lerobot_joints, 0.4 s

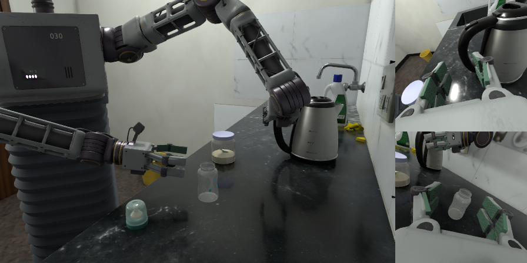R joints 77 1 -116 90 -47 -27 -54, 456 346 105, 30 94 -16, 95 -29 8, 89. L joints -53 133 1 79 105 -101 -27, 369 693 168, -79 42 -44, 47 88 1, 58. Torso joints 360. Camera 1088 193 377, -91 29 -29, 31 95 -3
{"right_j1.pos": 77.4, "right_j2.pos": 0.9, "right_j3.pos": -115.8, "right_j4.pos": 89.6, "right_j5.pos": -47.4, "right_j6.pos": -26.8, "right_j7.pos": -54.5, "right_grip.pos": 79, "left_j1.pos": -52.6, "left_j2.pos": 132.5, "left_j3.pos": 1.0, "left_j4.pos": 78.7, "left_j5.pos": 105.4, "left_j6.pos": -101.4, "left_j7.pos": -26.7, "left_grip.pos": 52, "t1.pos": 360.2}

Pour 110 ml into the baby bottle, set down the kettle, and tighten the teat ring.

{"right_j1.pos": 72.2, "right_j2.pos": -0.1, "right_j3.pos": -115.5, "right_j4.pos": 88.2, "right_j5.pos": -45.1, "right_j6.pos": -34.0, "right_j7.pos": -54.6, "right_grip.pos": 79, "left_j1.pos": -56.1, "left_j2.pos": 133.1, "left_j3.pos": 1.4, "left_j4.pos": 75.7, "left_j5.pos": 104.3, "left_j6.pos": -101.1, "left_j7.pos": -28.9, "left_grip.pos": 52, "t1.pos": 360.0}
